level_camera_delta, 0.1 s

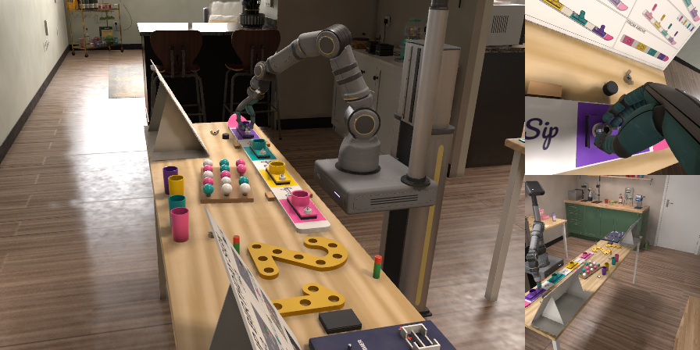R -44 533 1853, 20 98 -8, -87 21 44, 19, tips 13 24 104, 18 55 106, 4 56 105. Base. Camera 589, 1 36 93, 100 -2 0

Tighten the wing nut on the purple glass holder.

R499499502507569509499t500500500i500499500m499498499 B500500500
